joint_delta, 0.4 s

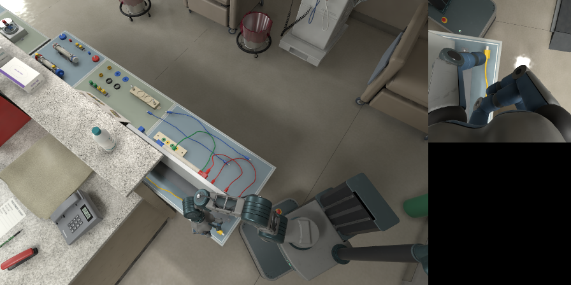R joints 29 14 16 108 -32 72 -4, 462 -206 965, -11 33 -94, 98 -13 -16, 57, tips 0 -45 157, -17 0 125, 0 31 157, 23 0 95. Torso joints 579. Base. Camera 457 -79 2247, -16 -38 -91, -90 43 -3

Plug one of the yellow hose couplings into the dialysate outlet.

R508456691369496557415500t500499500i496500496m500500500r501500503 B500500500
